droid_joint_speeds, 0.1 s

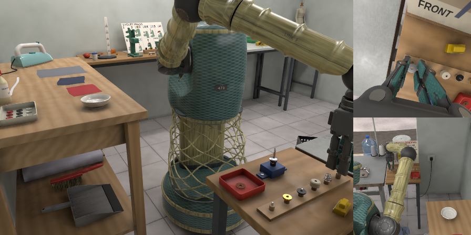R joints 121 1 47 71 -44 -68 28, 852 115 53, 0 0 -100, 34 -94 0, 20. Torso joints 405. Base. Camera 1363 -382 420, -92 13 -38, 15 99 -1

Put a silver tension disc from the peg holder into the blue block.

[0.22, 0.21, -0.04, 0.30, 0.03, 0.00, -0.02, 0.91, 0.000, 0.000, 0.000, 0.00]
